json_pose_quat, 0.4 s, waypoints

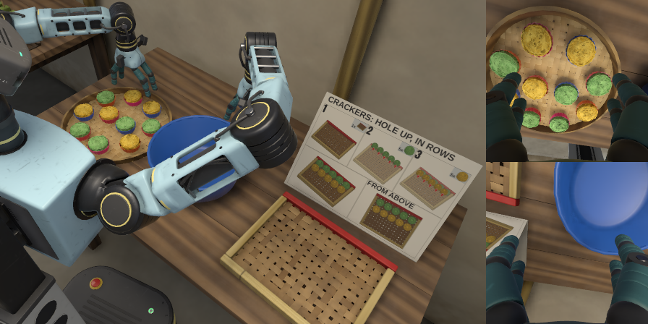R 500 -308 216, 0 0 -100, 0 100 0, 112, tips 19 -66 131, 19 66 131, -19 66 131, -19 -66 131. L 554 115 145, 0 0 -100, -1 -100 0, 109, tips 19 62 131, 19 -63 131, -19 -63 131, -19 63 131. Base. Camera -223 -549 908, 62 22 -75, 40 -91 6
{"right": {"position": [0.500, -0.308, 0.216], "rotation": [0.000, -0.001, -1.000, -0.001], "gripper": 0.112, "thumb": [0.019, -0.066, 0.131], "index": [0.019, 0.066, 0.131], "middle": [-0.019, 0.066, 0.131], "ring": [-0.019, -0.066, 0.131]}, "left": {"position": [0.554, 0.115, 0.145], "rotation": [0.001, -1.000, 0.005, 0.001], "gripper": 0.109, "thumb": [0.019, 0.062, 0.131], "index": [0.019, -0.063, 0.131], "middle": [-0.019, -0.063, 0.131], "ring": [-0.019, 0.063, 0.131]}, "base": [0.000, 0.000, 0.000]}

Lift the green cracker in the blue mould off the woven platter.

{"left": {"position": [0.503, 0.120, 0.102], "rotation": [0.002, -0.995, 0.096, 0.000], "gripper": 0.073, "thumb": [0.019, 0.043, 0.131], "index": [0.019, -0.044, 0.131], "middle": [-0.019, -0.044, 0.131], "ring": [-0.019, 0.044, 0.131]}}
